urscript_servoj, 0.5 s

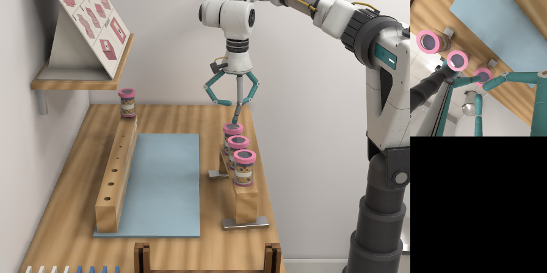R joints 115 60 -110 122 -80 85 -34, 379 -202 214, 0 0 -100, 7 -100 0, 9, tips 0 0 200, 14 8 146, -14 8 146. Torso joints 413. Base. Camera 685 1235 868, -14 -89 -43, -99 15 1
servoj([2.0031, 1.0475, -1.9113, 2.1378, -1.3888, 1.4860, -0.5927])
rq_move(242)
set_thumb([0.000, 0.000, 0.200])
set_index([0.014, 0.008, 0.146])
set_middle([-0.014, 0.008, 0.146])
set_torso([0.413])
set_base([0.000, 0.000, 0.0000])

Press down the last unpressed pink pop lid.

servoj([1.9976, 1.0750, -1.9154, 2.1384, -1.4041, 1.4944, -0.6179])
set_thumb([0.000, -0.001, 0.200])
set_base([0.000, 0.000, -0.0002])
